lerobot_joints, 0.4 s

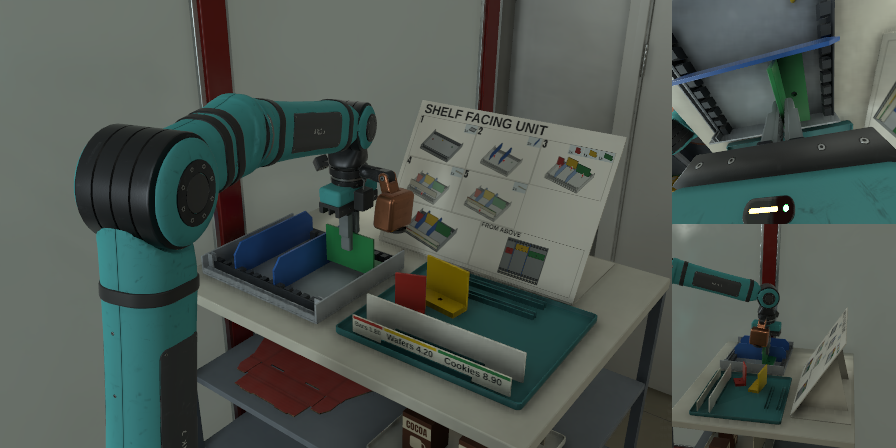R joints -23 4 100 0 76 107, 647 250 71, 0 0 -100, 99 10 0, 4. Camera -188 -601 658, 62 66 -42, 72 -69 -2
{"j1.pos": -23.1, "j2.pos": 4.5, "j3.pos": 99.8, "j4.pos": 0.0, "j5.pos": 75.5, "j6.pos": 107.3, "grip.pos": 4}

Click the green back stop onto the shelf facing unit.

{"j1.pos": -23.1, "j2.pos": 4.9, "j3.pos": 101.8, "j4.pos": -0.1, "j5.pos": 73.1, "j6.pos": 107.3, "grip.pos": 0}
